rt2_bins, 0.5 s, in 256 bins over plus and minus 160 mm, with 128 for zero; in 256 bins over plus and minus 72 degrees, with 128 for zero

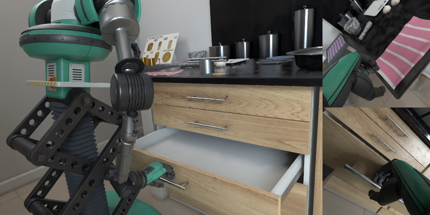R 179 -226 464, 61 0 -79, 79 -1 61, 24, tips 15 27 124, 21 66 125, 4 67 125, -12 67 122, -27 69 109. L 514 274 921, -1 -1 -100, -94 34 0, 42, tips 15 -18 124, 21 -75 126, 4 -75 125, -13 -77 121, -28 -78 109. Base. Camera -387 -826 955, 68 69 -24, 69 -72 -11

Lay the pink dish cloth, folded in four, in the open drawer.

0 115 131 158 127 136 131 142 128 121 128 128 136 128 128 135 128 128 135 128 128 135 128 133 120 127 128 128 118 142 128 128 128 128 128 128 128 128 128 128 128 128 128 128 128 128 128 128
